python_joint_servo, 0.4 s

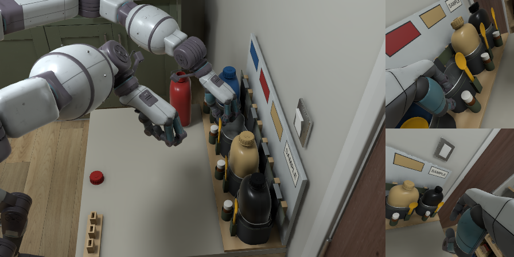R joints 151 28 -118 115 -110 88 -61, 724 -76 284, 13 -8 -99, 82 -55 15, 11, tips 24 36 133, 26 80 136, 9 54 93. L joints 107 50 -88 87 75 -37 10, 891 223 92, 15 -9 -99, -84 52 -17, 4, tips 22 -46 153, 33 -68 154, 9 -72 154. Torso joints 415. Base. Camera 816 -847 1102, -2 71 -70, 100 4 1
right.servo_j([2.640, 0.487, -2.066, 2.012, -1.924, 1.538, -1.059])
right.gripper.move(0.011)
right.move_thumb(0.024, 0.036, 0.133)
right.move_index(0.026, 0.080, 0.136)
right.move_middle(0.009, 0.054, 0.093)
left.servo_j([1.871, 0.879, -1.528, 1.526, 1.315, -0.638, 0.169])
left.gripper.move(0.004)
left.move_thumb(0.022, -0.046, 0.153)
left.move_index(0.033, -0.068, 0.154)
left.move_middle(0.009, -0.072, 0.154)
torso.move(0.415)
base.move(0.000, 0.000, 0.000)

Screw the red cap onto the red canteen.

right.servo_j([2.640, 0.487, -2.066, 2.011, -1.923, 1.538, -1.060])
left.servo_j([1.872, 0.880, -1.527, 1.528, 1.316, -0.640, 0.170])
left.gripper.move(0.006)
left.move_thumb(0.022, -0.044, 0.153)
left.move_index(0.033, -0.069, 0.155)
left.move_middle(0.009, -0.073, 0.154)
